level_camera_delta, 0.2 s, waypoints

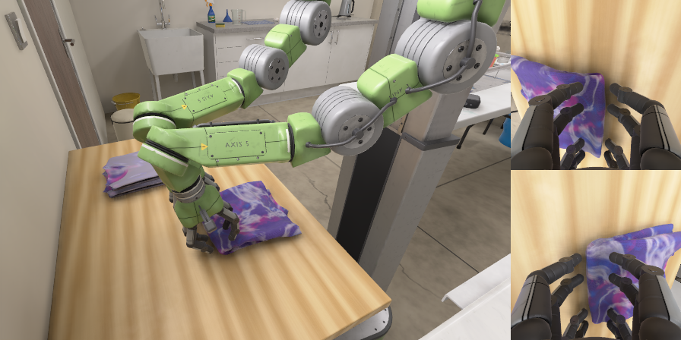R -135 482 542, 25 96 13, 86 -28 43, 39, tips 18 -28 147, 18 27 146, -18 28 147, -18 -28 147. L -80 481 434, 26 96 12, -86 28 -43, 38, tips 18 27 147, 18 -27 147, -18 -27 147, -18 27 147. Base. Camera 518, 1 57 82, 100 -1 0

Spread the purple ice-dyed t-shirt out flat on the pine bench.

R499490499499500502508t500496500i500505500m500505500r500496500 L500490500499500503508t500505500i500495500m500495500r500506500
